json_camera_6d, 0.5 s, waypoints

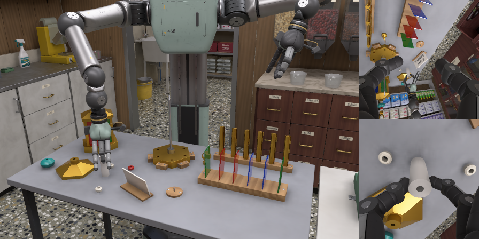R -293 146 1224, 3 95 32, 18 31 -93, 21, tips 0 -20 144, 23 91 138, 0 19 146, -23 91 138. L 334 -155 1074, -36 93 12, -11 8 -99, 44, tips 0 32 145, 23 -103 129, 0 -30 146, -23 -101 131. Base. Camera 1489, -2 -93 -36
{"right": {"position": [-0.293, 0.146, 1.224], "rotation": [0.983, -0.086, 0.164, 0.183, 0.311, -0.933], "gripper": 0.021, "thumb": [0.000, -0.020, 0.144], "index": [0.023, 0.091, 0.138], "middle": [0.000, 0.019, 0.146], "ring": [-0.023, 0.091, 0.138]}, "left": {"position": [0.334, -0.155, 1.074], "rotation": [0.926, 0.371, -0.076, -0.114, 0.083, -0.990], "gripper": 0.044, "thumb": [0.000, 0.032, 0.145], "index": [0.023, -0.103, 0.129], "middle": [0.000, -0.030, 0.146], "ring": [-0.023, -0.101, 0.131]}, "base": [0.000, 0.000, 0.000]}

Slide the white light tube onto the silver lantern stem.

{"right": {"position": [-0.246, 0.074, 1.228], "rotation": [0.916, -0.164, 0.367, 0.400, 0.282, -0.872], "gripper": 0.007, "thumb": [0.000, 0.002, 0.135], "index": [0.023, 0.089, 0.139], "middle": [0.000, -0.014, 0.129], "ring": [-0.023, 0.089, 0.139]}, "left": {"position": [0.334, -0.155, 1.074], "rotation": [0.926, 0.371, -0.076, -0.114, 0.082, -0.990], "gripper": 0.044, "thumb": [0.000, 0.032, 0.145], "index": [0.023, -0.102, 0.129], "middle": [0.000, -0.030, 0.146], "ring": [-0.023, -0.103, 0.129]}, "base": [0.000, 0.000, 0.000]}
